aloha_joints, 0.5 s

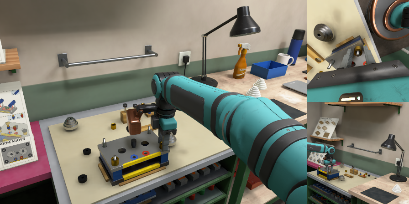R joints 32 -20 122 0 78 -87, 392 -208 100, 0 0 -100, -82 57 0, 34. Camera 8 333 601, 56 -69 -45, -77 -64 4
[0.561, -0.341, 2.123, 0.001, 1.359, -1.520, 0.31]

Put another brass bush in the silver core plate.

[0.543, -0.319, 2.045, 0.000, 1.416, -1.489, 0.31]
